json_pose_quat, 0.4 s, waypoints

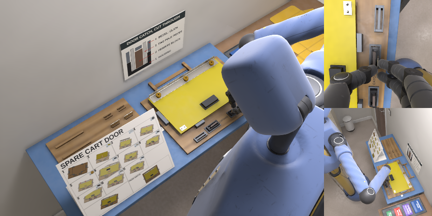R 342 -563 68, -1 -1 -100, -97 26 1, 0, tips 0 -12 176, 15 9 178, -15 10 178. Base. Camera 17 407 1402, 36 -46 -81, -79 -62 1
{"arm": {"position": [0.342, -0.563, 0.068], "rotation": [0.007, 0.608, -0.794, 0.002], "gripper": 0.000, "thumb": [0.000, -0.012, 0.176], "index": [0.015, 0.009, 0.178], "middle": [-0.015, 0.010, 0.178]}, "base": [0.000, 0.000, 0.000]}

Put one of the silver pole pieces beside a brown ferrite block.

{"arm": {"position": [0.340, -0.565, 0.066], "rotation": [-0.016, 0.608, -0.794, 0.004], "thumb": [0.000, -0.008, 0.175], "index": [0.015, 0.006, 0.177], "middle": [-0.015, 0.006, 0.177]}, "base": [0.000, 0.000, -0.001]}
